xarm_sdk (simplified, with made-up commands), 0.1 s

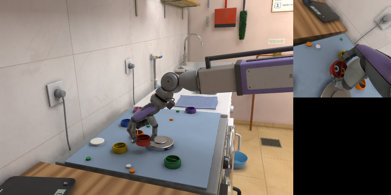R 685 197 917, 0 1 -100, 80 60 1, 49, tips 15 14 122, 24 77 123, 7 78 123, -8 28 66, -17 30 57. Base. Camera 188 813 1307, 58 -76 -28, -80 -60 -4
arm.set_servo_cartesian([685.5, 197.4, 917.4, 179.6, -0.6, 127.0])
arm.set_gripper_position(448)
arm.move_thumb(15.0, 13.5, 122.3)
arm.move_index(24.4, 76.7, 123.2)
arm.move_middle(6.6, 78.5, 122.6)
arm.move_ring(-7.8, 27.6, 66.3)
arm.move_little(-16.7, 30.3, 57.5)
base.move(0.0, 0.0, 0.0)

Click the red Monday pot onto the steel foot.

arm.set_servo_cartesian([681.6, 187.4, 921.3, 179.7, -0.5, 118.0])
arm.set_gripper_position(311)
arm.move_thumb(16.4, 36.2, 117.5)
arm.move_index(22.7, 63.7, 121.7)
arm.move_middle(6.3, 67.0, 120.1)
arm.move_ring(-7.9, 28.1, 65.0)
arm.move_little(-16.6, 31.3, 56.7)
base.move(-0.1, 0.0, 0.0)
